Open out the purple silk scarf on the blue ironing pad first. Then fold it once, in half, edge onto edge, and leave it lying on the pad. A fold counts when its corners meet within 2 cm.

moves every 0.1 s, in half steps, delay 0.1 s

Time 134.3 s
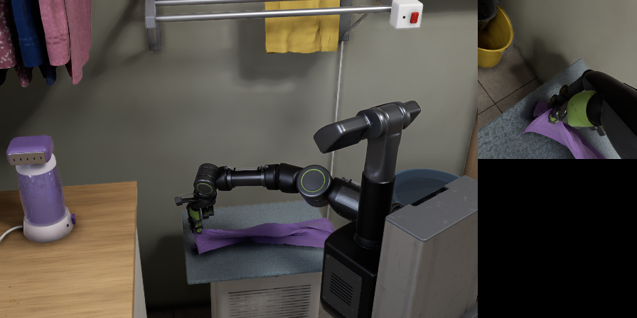C530 R471763601511596475463527589000t516546612i527557611m507556616r488548555l474545551e551700564

R500528471485498496500
R499516483
R499504494497500499500
hold
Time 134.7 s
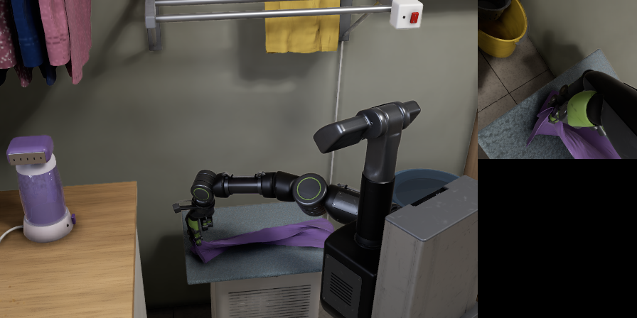C530 R471768596514593467463536586000t516546612i527557611m507556616r488548555l474545551e549705562

hold
hold
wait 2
R502498499
hold
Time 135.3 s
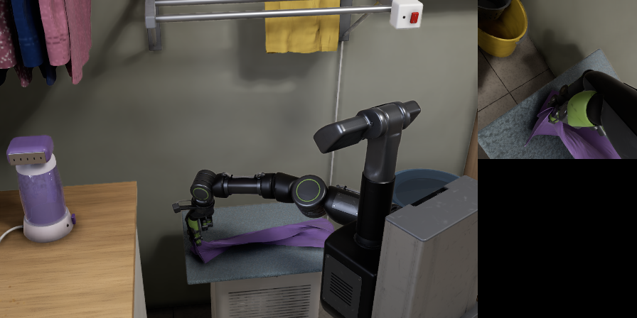C530 R471768596514593467463536586000t516546612i527557611m507556616r488548555l474545551e548706561

hold
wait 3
R505494482
R511492462502502499500e528460529
R519488445
